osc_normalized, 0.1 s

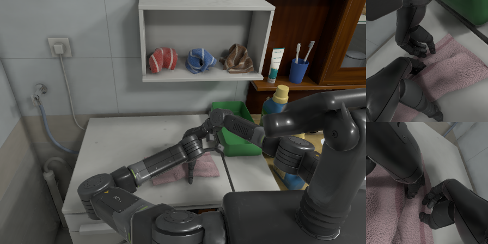R 607 140 17, 0 0 -100, 36 93 0, 16, tips 15 32 124, 21 62 125, 4 62 125, -12 63 122, -28 65 109. L 507 163 20, -2 0 -100, -99 -11 2, 96, tips 15 12 123, 21 -106 124, 4 -106 125, -12 -106 121, -28 -105 102. Base. Camera -252 249 786, 81 -7 -58, -6 -100 3

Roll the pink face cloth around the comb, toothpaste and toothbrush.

[0.000, 0.000, 0.000, 0.000, 0.000, 0.000, 0.65, 0.001, -0.007, -0.004, 0.000, 0.000, 0.000, 0.000, 0.000, 0.000, 0.000, 0.000, 0.000, 0.000, 0.000, 0.000, -0.014, -0.001, 0.004, 0.000, 0.000, 0.000, -0.99, 0.000, 0.000, 0.000, 0.000, 0.000, 0.000, 0.000, 0.000, 0.000, 0.000, 0.000, 0.000, 0.000, 0.000, 0.000, 0.000, 0.000, 0.000]
